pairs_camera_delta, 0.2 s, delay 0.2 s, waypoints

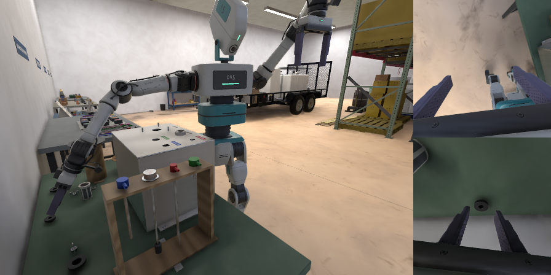R -594 271 746, -46 88 7, 36 26 -90, 52. L 431 -309 794, 2 96 28, -93 12 -34, 128. Base. Camera 522, -2 -96 -28

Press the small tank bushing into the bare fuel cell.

R: position x=-5 y=+2 z=-2 rotation rx=-0.6 ry=-0.7 rz=+1.0 | L: position x=+1 y=-1 z=+1 | base forward=+0 left=+0 turn_left=+0.0
